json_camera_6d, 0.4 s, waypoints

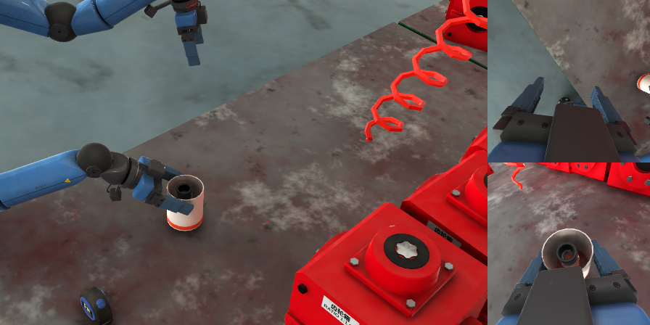R -134 72 1481, 82 34 46, 13 66 -74, 83. L -124 -290 1672, 15 75 65, -4 66 -75, 94. Camera 1139, 7 -75 -66
{"right": {"position": [-0.134, 0.072, 1.481], "rotation": [0.557, -0.665, -0.497, 0.133, 0.662, -0.737], "gripper": 0.083}, "left": {"position": [-0.124, -0.290, 1.672], "rotation": [0.988, -0.085, -0.125, -0.038, 0.660, -0.751], "gripper": 0.094}}

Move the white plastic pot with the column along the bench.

{"right": {"position": [-0.048, 0.112, 1.453], "rotation": [0.562, -0.634, -0.531, 0.046, 0.665, -0.746], "gripper": 0.073}, "left": {"position": [-0.124, -0.290, 1.672], "rotation": [0.988, -0.085, -0.125, -0.038, 0.660, -0.751], "gripper": 0.094}}
